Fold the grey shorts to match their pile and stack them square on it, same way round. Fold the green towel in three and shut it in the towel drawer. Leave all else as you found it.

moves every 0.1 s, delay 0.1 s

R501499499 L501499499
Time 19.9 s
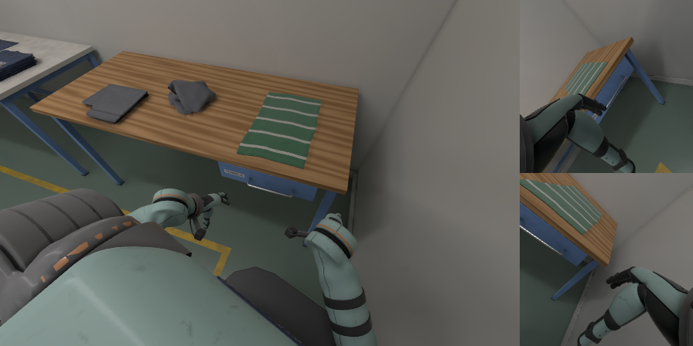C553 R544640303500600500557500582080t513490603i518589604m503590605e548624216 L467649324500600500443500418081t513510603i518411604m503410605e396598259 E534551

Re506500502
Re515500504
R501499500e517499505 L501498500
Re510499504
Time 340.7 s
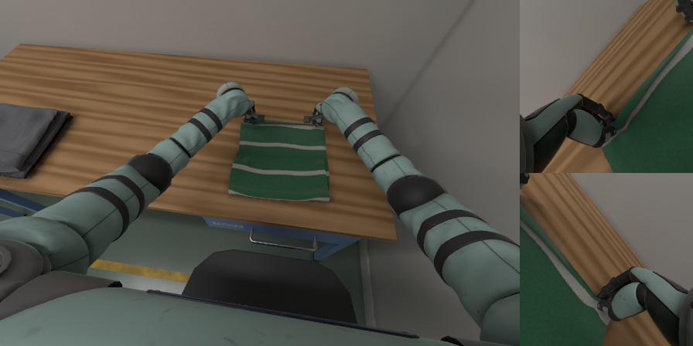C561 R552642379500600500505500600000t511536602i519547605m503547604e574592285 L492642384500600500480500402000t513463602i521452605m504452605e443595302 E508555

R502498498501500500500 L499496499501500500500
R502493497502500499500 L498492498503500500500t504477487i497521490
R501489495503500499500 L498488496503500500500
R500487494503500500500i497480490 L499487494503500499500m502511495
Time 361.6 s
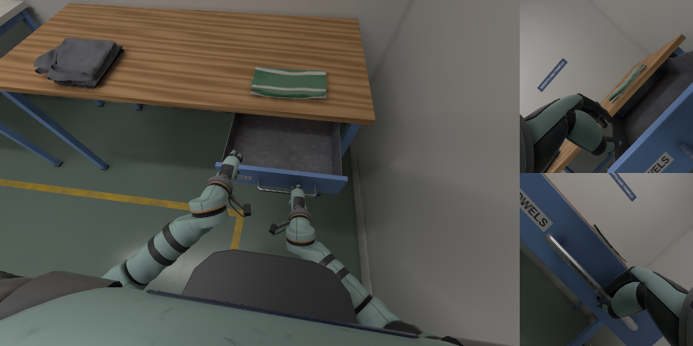C561 R531671324508585552512447584000t513539602i518545604m505543603e566623224 L485634331510585552484553417026t512480605i518441605m503441605e418620243 E508555

B492500500
B493500500
B494500500
B495500500
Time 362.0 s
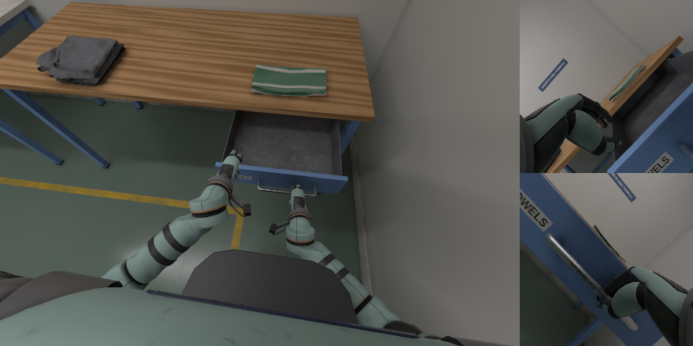C561 R531671324508585552512447584000t513539602i518545604m505543603e567623224 L485634331510585552484553417026t512480605i518441605m503441605e418620243 E508555

hold
hold
hold
R500499499t503521489i498485493
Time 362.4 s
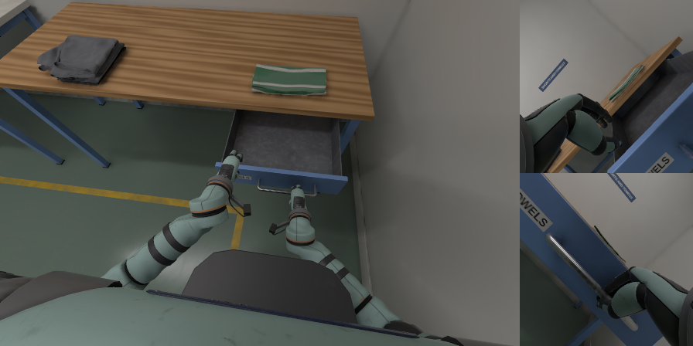C561 R531671324508585552512447584000t513538602i518545604m505542603e566623224 L485634331510585552484553417026t512480605i518441605m503441605e418620243 E508555

Rt501509496i499494497m500498499
R500498499t500499500i500501500m500501500
R500498499t500499500i500501500m500502500
Rm500501500
Rm500501500
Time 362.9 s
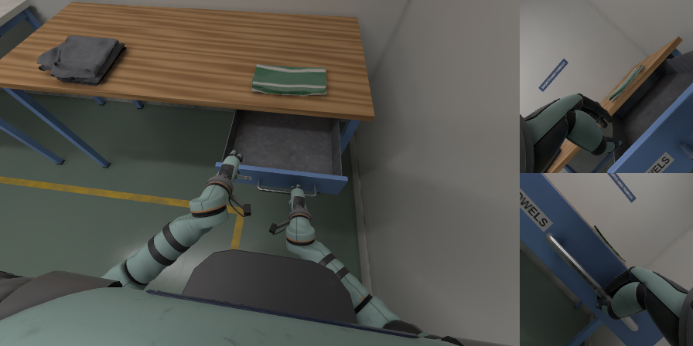C561 R531671324508585552512447584000t513536603i518546604m505544603e567623224 L485634331510585552484553417026t512480605i518441605m503441605e418620243 E508555

Rt500498500i500502500m500503500
Rt500496500i500504500m500504500
Rt500495500
Rt500495500m500503501
Rt500495501i500502501m499504502
